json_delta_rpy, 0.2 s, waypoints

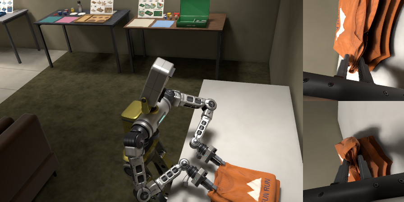R 478 -145 859, 91 -21 -35, -36 0 -93, 23. L 477 46 859, 91 -21 -35, -36 0 -93, 23. Base. Camera 690 -1084 2133, -41 71 -57, 89 45 -9

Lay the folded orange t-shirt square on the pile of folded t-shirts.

{"right": {"position": {"x": -1.8, "y": 0.5, "z": -0.2}, "rotation": {"roll": 0.0, "pitch": 0.1, "yaw": 0.0}}, "left": {"position": {"x": -1.0, "y": 0.0, "z": 0.0}, "rotation": {"roll": 0.0, "pitch": 0.1, "yaw": 0.0}}, "base": {"forward": -0.1, "left": 0.0, "turn_left": 0.0}}
